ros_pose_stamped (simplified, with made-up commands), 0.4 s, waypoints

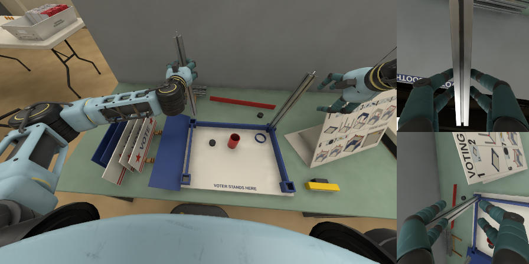R 486 -395 312, 52 -7 -85, -85 0 -53, 56, tips 19 -37 131, 19 36 131, -19 36 131, -19 -36 131. L 601 95 331, 99 -1 -15, -1 99 -15, 19, tips 19 16 130, 19 -19 131, -19 -18 131, -19 17 130. Base. Camera 120 7 609, 56 4 -83, 7 -100 0
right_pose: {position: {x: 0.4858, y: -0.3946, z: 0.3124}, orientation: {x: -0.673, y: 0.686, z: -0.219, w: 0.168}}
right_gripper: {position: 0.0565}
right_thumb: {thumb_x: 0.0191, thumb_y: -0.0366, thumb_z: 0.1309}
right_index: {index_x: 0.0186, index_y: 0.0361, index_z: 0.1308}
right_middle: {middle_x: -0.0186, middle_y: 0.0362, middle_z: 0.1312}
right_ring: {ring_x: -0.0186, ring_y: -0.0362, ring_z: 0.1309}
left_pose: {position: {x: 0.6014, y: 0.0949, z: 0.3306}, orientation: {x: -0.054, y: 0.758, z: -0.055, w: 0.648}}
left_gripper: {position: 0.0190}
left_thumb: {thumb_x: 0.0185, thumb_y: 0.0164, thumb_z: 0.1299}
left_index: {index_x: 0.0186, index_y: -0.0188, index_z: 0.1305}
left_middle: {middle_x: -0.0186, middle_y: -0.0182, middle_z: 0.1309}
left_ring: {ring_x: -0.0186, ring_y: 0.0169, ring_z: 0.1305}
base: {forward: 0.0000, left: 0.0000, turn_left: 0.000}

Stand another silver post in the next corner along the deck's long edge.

right_pose: {position: {x: 0.4890, y: -0.3972, z: 0.3097}, orientation: {x: -0.673, y: 0.687, z: -0.217, w: 0.168}}
right_gripper: {position: 0.0569}
right_thumb: {thumb_x: 0.0191, thumb_y: -0.0371, thumb_z: 0.1309}
right_index: {index_x: 0.0186, index_y: 0.0365, index_z: 0.1307}
right_middle: {middle_x: -0.0186, middle_y: 0.0366, middle_z: 0.1312}
right_ring: {ring_x: -0.0186, ring_y: -0.0370, ring_z: 0.1309}
left_pose: {position: {x: 0.6046, y: 0.0921, z: 0.3291}, orientation: {x: -0.053, y: 0.758, z: -0.054, w: 0.647}}
left_gripper: {position: 0.0043}
left_thumb: {thumb_x: 0.0185, thumb_y: -0.0087, thumb_z: 0.1168}
left_index: {index_x: 0.0186, index_y: 0.0205, index_z: 0.1058}
left_middle: {middle_x: -0.0186, middle_y: 0.0227, middle_z: 0.1030}
left_ring: {ring_x: -0.0186, ring_y: -0.0226, ring_z: 0.1046}
base: {forward: -0.0092, left: 0.0071, turn_left: 0.000}
